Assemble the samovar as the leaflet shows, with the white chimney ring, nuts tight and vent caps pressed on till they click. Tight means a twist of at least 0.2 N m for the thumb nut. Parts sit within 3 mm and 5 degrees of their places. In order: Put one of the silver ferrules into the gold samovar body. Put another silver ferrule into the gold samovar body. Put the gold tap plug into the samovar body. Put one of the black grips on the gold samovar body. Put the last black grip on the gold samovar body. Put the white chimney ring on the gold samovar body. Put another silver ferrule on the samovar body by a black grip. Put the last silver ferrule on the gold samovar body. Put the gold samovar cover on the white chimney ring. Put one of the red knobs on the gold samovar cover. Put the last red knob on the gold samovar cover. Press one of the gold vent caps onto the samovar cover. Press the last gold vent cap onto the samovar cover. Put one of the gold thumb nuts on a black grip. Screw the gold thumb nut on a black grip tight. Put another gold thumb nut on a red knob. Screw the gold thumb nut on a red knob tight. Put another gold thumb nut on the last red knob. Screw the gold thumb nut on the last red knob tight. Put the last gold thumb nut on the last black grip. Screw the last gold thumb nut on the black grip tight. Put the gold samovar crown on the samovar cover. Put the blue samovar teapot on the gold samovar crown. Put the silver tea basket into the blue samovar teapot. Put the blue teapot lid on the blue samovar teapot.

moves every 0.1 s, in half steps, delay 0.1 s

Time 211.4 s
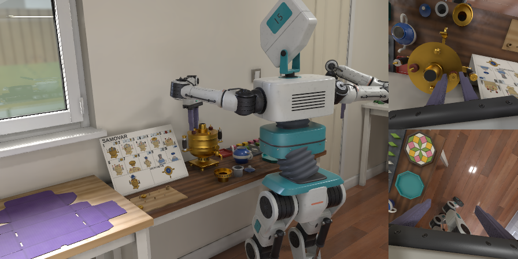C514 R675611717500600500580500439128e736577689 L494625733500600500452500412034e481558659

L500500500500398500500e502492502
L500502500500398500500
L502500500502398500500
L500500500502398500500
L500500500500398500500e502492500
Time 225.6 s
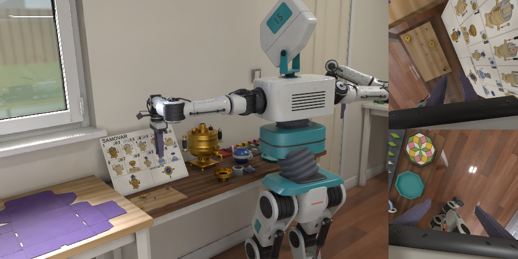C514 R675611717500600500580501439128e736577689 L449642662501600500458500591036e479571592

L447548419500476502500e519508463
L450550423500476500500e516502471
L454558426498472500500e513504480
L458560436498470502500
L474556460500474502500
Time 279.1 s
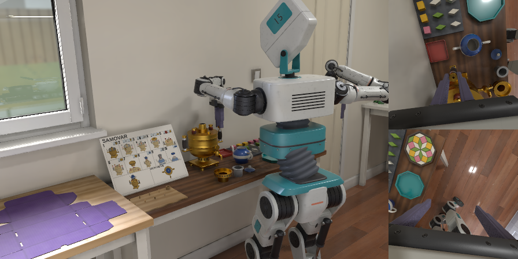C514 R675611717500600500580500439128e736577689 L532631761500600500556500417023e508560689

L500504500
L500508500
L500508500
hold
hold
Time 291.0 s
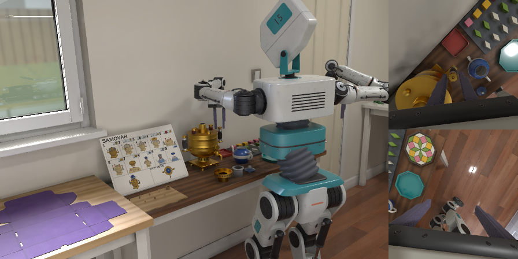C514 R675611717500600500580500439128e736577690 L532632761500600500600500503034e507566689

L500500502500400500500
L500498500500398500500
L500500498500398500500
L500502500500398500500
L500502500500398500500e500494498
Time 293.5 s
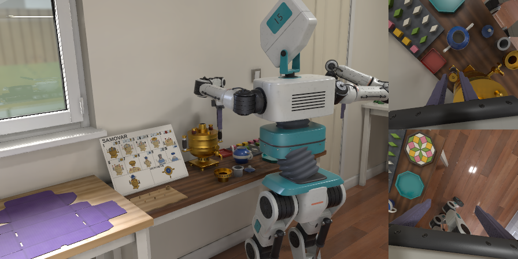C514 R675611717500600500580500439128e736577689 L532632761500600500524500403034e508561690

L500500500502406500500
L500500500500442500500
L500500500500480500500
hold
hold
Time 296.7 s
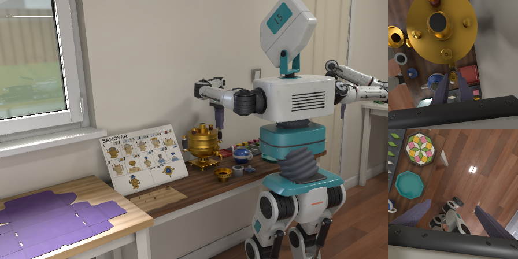C514 R675611717500600500580500439128e736577689 L532632761500600500455500589023e508564690

L500500500500602500500
L500502500500602500500
L500502500500602500500e500498498
L500502500500602500500
L500502500500602500500
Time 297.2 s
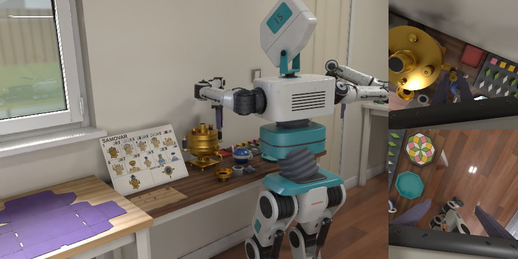C514 R675611717500600500580500439128e736577689 L532632761500600500557500582023e508565690

L500502500500602500500
L500502500500602500500e497500496
L500502500500596500500
L500502500500558500500
L500502500500520500500
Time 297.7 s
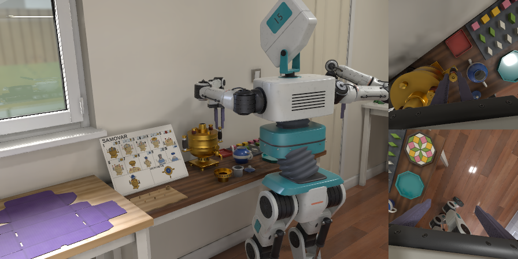C514 R675611717500600500580501439128e736577689 L532632761500600500600500505023e508566690

hold
hold
L500502500500498500511
hold
hold
hold
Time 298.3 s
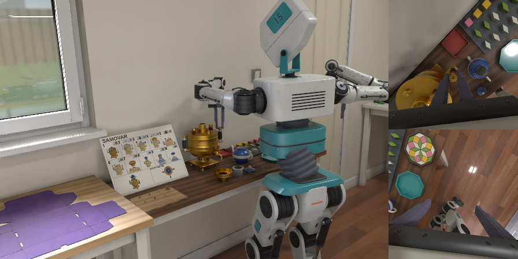C514 R675611717500600500580500439128e736577689 L532633761500600500600500501034e508566690

L500500500502494500500
L500498500502456500500
L498498500500418500500e500494498
L500500500500402500500
L502500502500398500500
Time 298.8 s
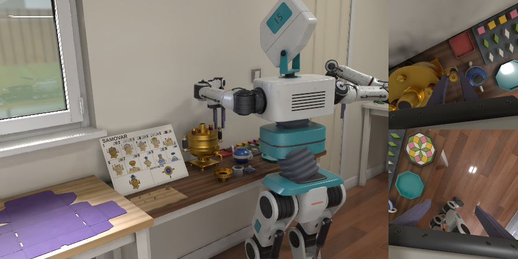C514 R675611717500600500580500439128e736577689 L531633761500600500591500542034e507565689

L500500500500398498500e500498500
L500500500500398500500
L500498500500398500500
L500500500500398500500e500494498
L498500500500398500500
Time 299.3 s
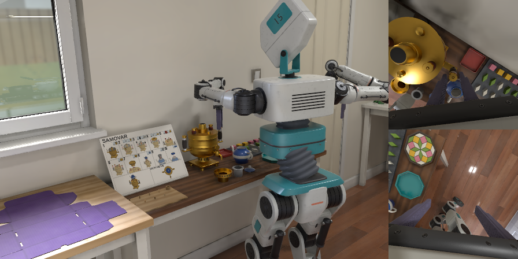C514 R675611717500600500580500439128e736577689 L532632761500600500515500599034e507565690

L500500500500398500500
L502500500500398500500e500498498
L500500498500398500500
L500500500500398498500e500496500
L500500500500398498500
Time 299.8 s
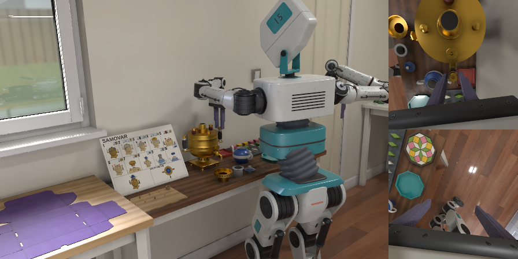C514 R675611717500600500580500439128e736577689 L532633761500600500420500560034e507564689

L500500500500398500500
L500500500500398500500e502494502
L500500500500398500500
L500500500500398500500
L500500500500398498500e500498500
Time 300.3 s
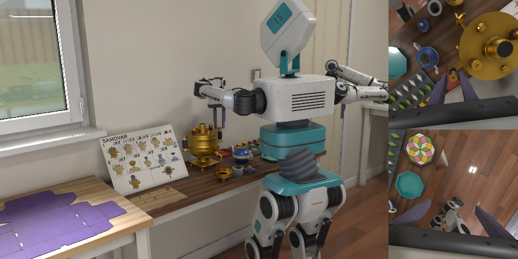C514 R675611717500600500580500439128e736577689 L532632761500600500406500467034e507563689

L500500500500398498500
L500500500500398500500e502490500
L500502500500398500500
L500498500500398500500
L500500500500398500500
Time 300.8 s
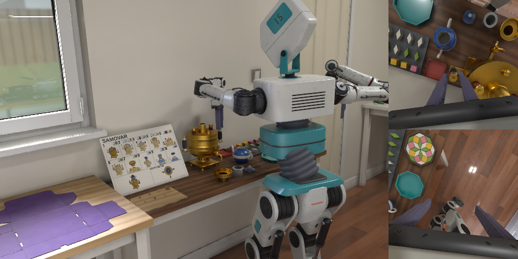C514 R675611717500600500580500439128e736577689 L532633761500600500466500406034e508562690

L500500500500400500500e500496498
L500500500500400500500
L500500500500398500500e502492500
L500500500500404500500
L500498500502442500500
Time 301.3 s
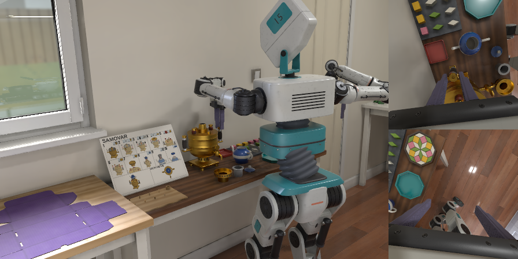C514 R675611717500600500580500439128e736577689 L532633761500600500559500419034e508561690

L502500500502480500500
hold
hold
L500500500498502500466
hold
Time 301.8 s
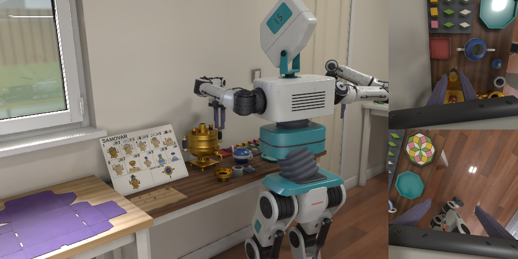C514 R675611717500600500580500439128e736577689 L532632761500600500572500430034e508561690

hold
hold
hold
hold
L500500500500508500500
L500500500500544500500
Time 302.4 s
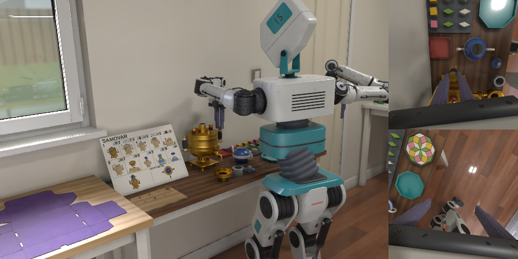C514 R675611717500600500580500439128e736577689 L532632761500600500571500430023e508561690

L500500500500582500500
L500500500500598500500e497498496
L500500500500602498500
L500500500500602500500
L500500500500602500500
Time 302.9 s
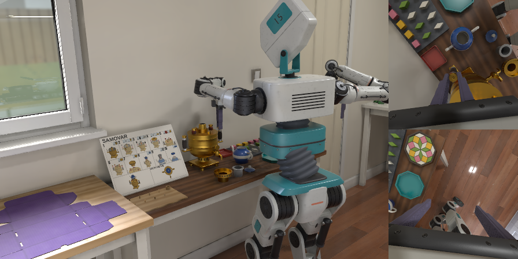C514 R675611717500600500580500439128e736577689 L532632761500600500507500400023e508561690

L500500500500602500500e498504498
L500500500500602500500
L500500500500602500500e500498500
L500500500500602500500
L500500500500602500500
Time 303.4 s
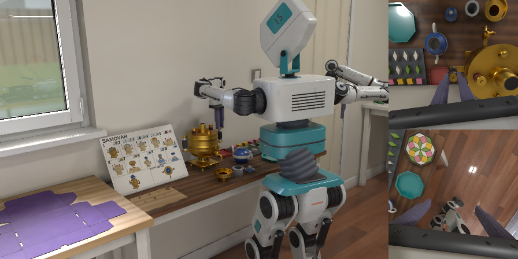C514 R675611717500600500580500439128e736577689 L532632761500600500421500438023e508562689

L500500500500602500500
L500500500500602500500e500500500
L500500500500602500500
L500500500500602500500
L500500500500602500500
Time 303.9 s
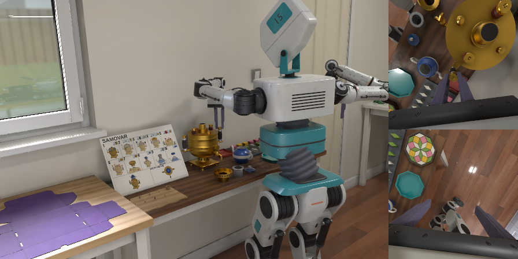C514 R675611717500600500580500439128e736577689 L532632761500600500405500531023e507564689

L500500500500602500500e500498498
L500500500500602500500
L500500500500602500500
L500500500500604500500
L500500500500604500500e500496498
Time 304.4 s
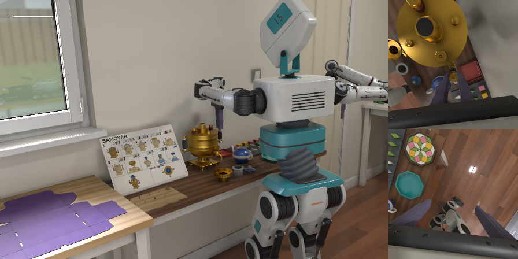C514 R675611717500600500580500439128e736577689 L532632761500600500473500596023e508565690

L500500500500602500500
L500500500500602500500
L500500500500602500500
L500500500500602500500
L500500500502602500500e495498497
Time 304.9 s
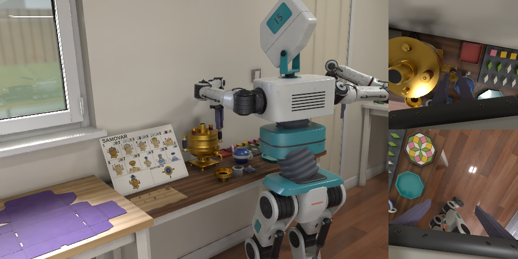C514 R675611717500600500580500439128e736577689 L532633761500600500566500575023e508565690

L500500500502602500500
L500500500500594500500
L500500500500558500500
L500500500500520500500
hold
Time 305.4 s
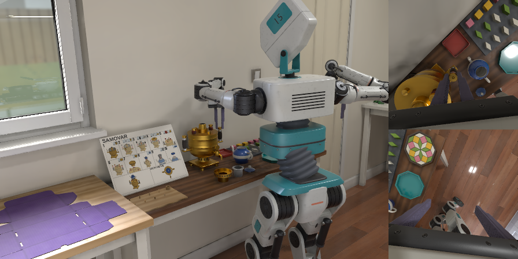C514 R675611717500600500580500439128e736577689 L532633761500600500600500501023e507566690

hold
L500500500500500500511
hold
hold
hold
L500500500500492500500
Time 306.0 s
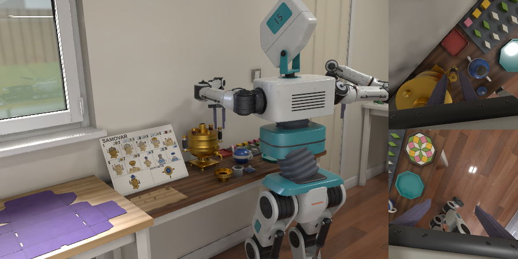C514 R675611717500600500580500439128e736577689 L532633761500600500600500500034e507566690

L500500500500456500500
L500500500500418500500e500490498
L500500500500402500500
L500498500500398500500
L500500498500398500500
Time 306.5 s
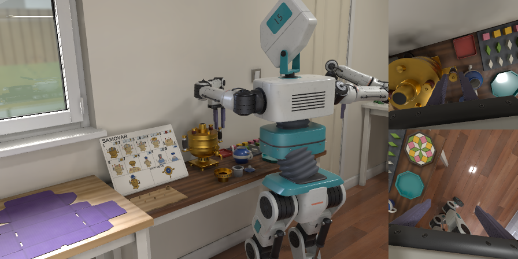C514 R675611717500600500580500439128e736577689 L532632761500600500575500566034e508565690

L500500500500398500500
L500500500500398500500e500494498
L500500500500398500500
L500500500500398500500
L500500500500398500500e500496498
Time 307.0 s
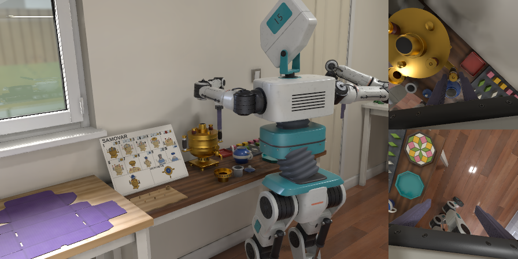C514 R675611717500600500580500439128e736577689 L532632761500600500487500599034e507565690

L500500500500398500500
L500500500500398500500
L500500500500398500500e502496502
L500500500500398500500
L500500500500398498500
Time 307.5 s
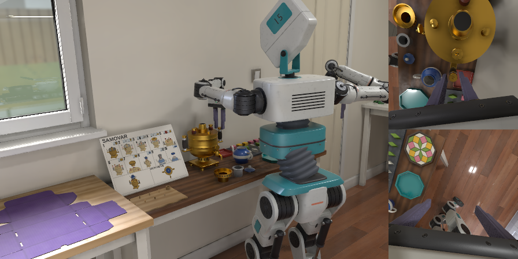C514 R675611717500600500580500439128e736577689 L532632761499600500415499552034e507564690

L500500500500398498500e500492498
L500500500500398500500
L502498500500400500500
L500500498500400500500
L498500500500398500500e500496498
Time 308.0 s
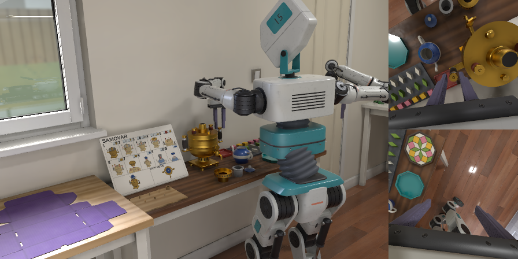C514 R675611717500600500580500439128e736577689 L532632761500600500409500459034e508563690

L500500500500398498500
L502500500500398500500
L500502500500398500500e500494498
L500500500500398500500
L500498500500398500500
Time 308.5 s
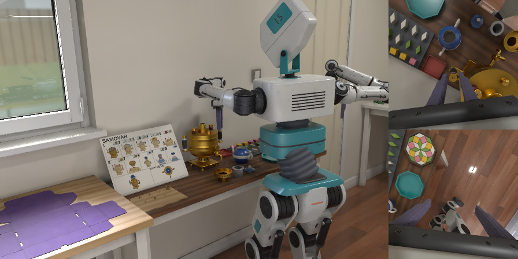C514 R675611717500600500580500439128e736577689 L532632761500600500494500400034e508562690

L500500500500398500500e502492500
L500500500500398500500
L500498502502406500500
L500500500502442500500
L500502500500480500500
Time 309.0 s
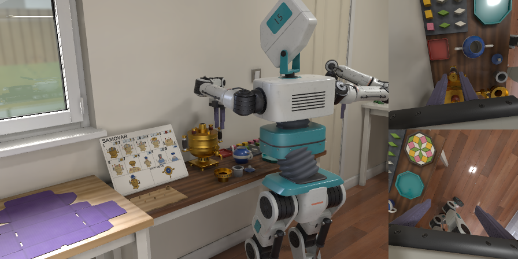C514 R675611717500600500580500439128e736577689 L532632761500600500570500429034e508561689

hold
hold
L500500500500500500466
hold
hold
hold
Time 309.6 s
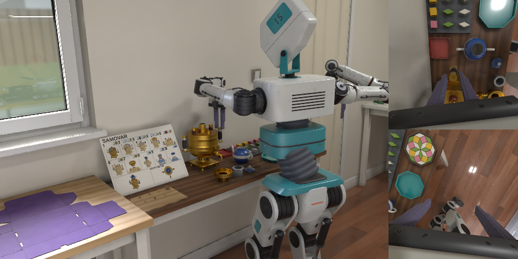C514 R675611717500600500580500439128e736577689 L532632761500600500571500430024e508561690

L500500500500508500500
L500500500500546500500
L500500500500588500500e497500496
L500500500500606500500
L500500500500608500500
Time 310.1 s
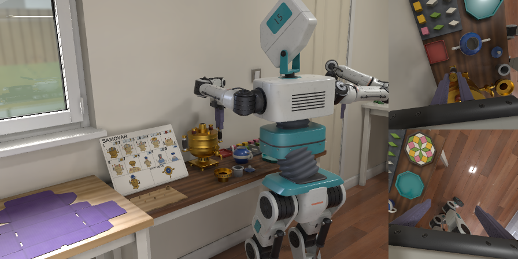C514 R675611717500600500580500439128e736577689 L532632761500600500543500409023e508561690

L500500500500606500500e500502502
L500500500500606500500
L500500500500608500500
L500500500500608500500
L500500500500608500500e500502500
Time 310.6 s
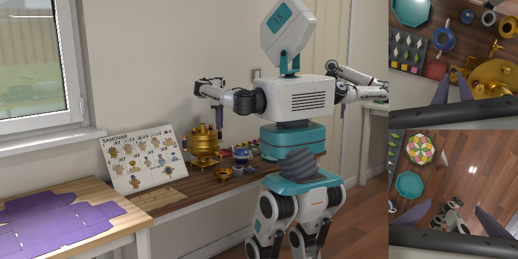C514 R675611717500600500580500439128e736577689 L532633761500600500436500423023e507563689

L500500500500608500500
L500500500500608500500
L500500500500608500500e500502500
L500500500500608500500
L500500500500608500500
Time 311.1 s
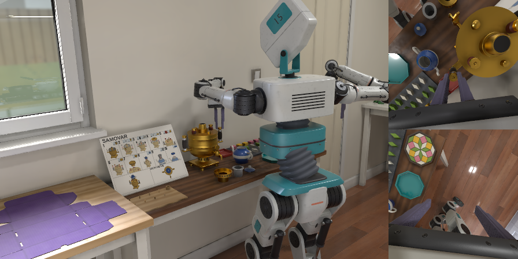C514 R675611717500600500580500439128e736577689 L532633761500600500401500516023e507564690

L500500500500608500500e500498498
L500500500500608500500
L500500500500608500500
L500500500500608500500
L500500500500608500500e500496498
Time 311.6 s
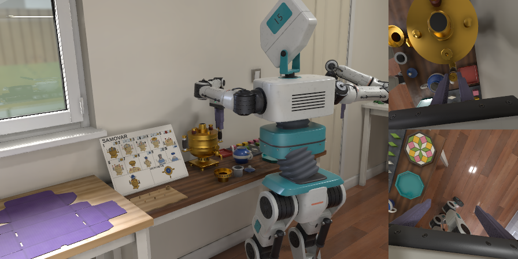C514 R675611717500600500580500439128e736577689 L532633761500600500454500589023e508565690

L500500500500608500500
L500500500500610500500
L500500500502604500500
L500500500502566500500
L500500500500524500500
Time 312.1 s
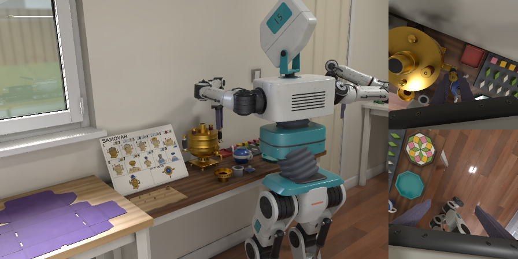C514 R675611717500600500580500439128e736577689 L532633761500600500554500584026e507566690

hold
L500500500500502500500
L500500498500502500511
hold
hold
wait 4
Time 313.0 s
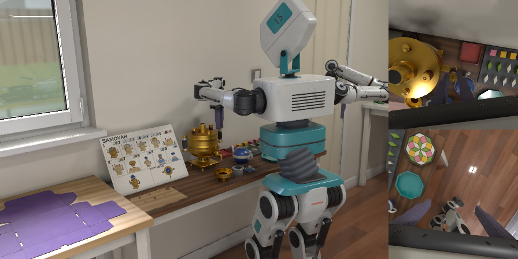C514 R675611717500600500580500439128e736577689 L532633761500600500559500581025e507566690

hold
L500500500
hold
L502496498
L500472484
L499450466e470470476
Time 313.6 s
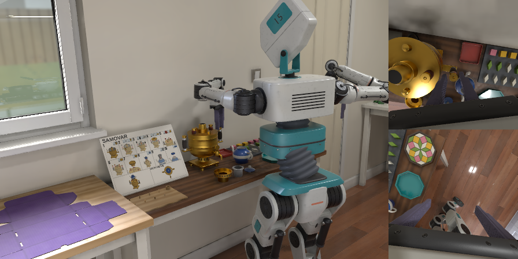C514 R675611717500600500580500439128e736577689 L532632760500600500559500581036e507566689

L498458434500498500500e447470455
L496478406e432484441
L496500393e431498434
L498516393498498500500e439508434
L498528395e445514433
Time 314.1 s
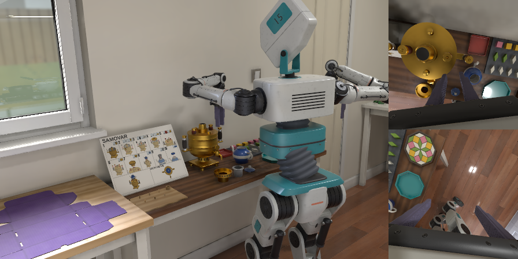C514 R675611717500600500580500439128e736577689 L531625741500600501558499581036e492560676

L497536397498498498500e451514433
L497544397e457514432
L497548399
L497552403
L498554405496498499500
